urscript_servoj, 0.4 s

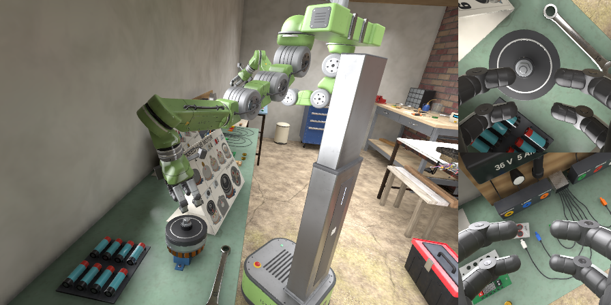R joints -11 11 61 65 138 122 -132, 665 -80 399, 61 11 -78, 19 -98 1, 27, tips 18 -21 131, 18 21 130, -18 21 131, -18 -22 131. L joints 97 58 4 34 119 142 14, -11 746 196, -5 -25 -97, -98 21 0, 32, tips 19 24 131, 18 -24 131, -18 -24 131, -18 24 131. Torso joints 815. Base. Camera -477 1058 564, 66 -66 -36, -68 -73 8
servoj([-0.1961, 0.1949, 1.0565, 1.1400, 2.4037, 2.1255, -2.3045]) # right
rq_move(201) # right
set_thumb([0.018, -0.021, 0.131]) # right
set_index([0.018, 0.021, 0.130]) # right
set_middle([-0.018, 0.021, 0.131]) # right
set_ring([-0.018, -0.022, 0.131]) # right
servoj([1.6998, 1.0107, 0.0667, 0.5995, 2.0790, 2.4829, 0.2359]) # left
rq_move(190) # left
set_thumb([0.019, 0.024, 0.131]) # left
set_index([0.018, -0.024, 0.131]) # left
set_middle([-0.018, -0.024, 0.131]) # left
set_ring([-0.018, 0.024, 0.131]) # left
set_torso([0.815])
set_base([0.000, 0.000, 0.0000])

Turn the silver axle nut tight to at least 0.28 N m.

servoj([-0.1965, 0.1960, 1.0557, 1.1392, 2.4035, 2.1247, -2.3038]) # right
set_middle([-0.018, 0.021, 0.130]) # right
set_ring([-0.018, -0.021, 0.131]) # right
servoj([1.7573, 0.8694, 0.0645, 0.8550, 2.1663, 2.5347, 0.7886]) # left
set_thumb([0.019, 0.023, 0.131]) # left
set_middle([-0.018, -0.025, 0.131]) # left
set_ring([-0.018, 0.023, 0.131]) # left
set_base([0.000, 0.000, 0.0003])
